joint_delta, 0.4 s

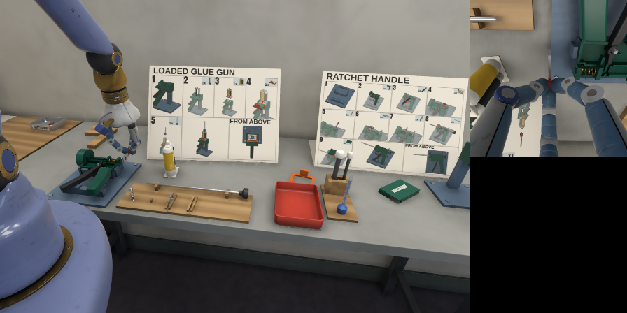R joints -14 22 -25 124 18 30 -74, 454 -55 77, 11 -2 -99, 64 77 5, 0, tips 0 -7 147, 8 6 147, -5 3 145. Torso joints 475. Base. Camera -222 -314 443, 86 -5 -50, -4 -100 2

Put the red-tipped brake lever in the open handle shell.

R483557518422509528540500t500504497i496496497m501499499 B500500500
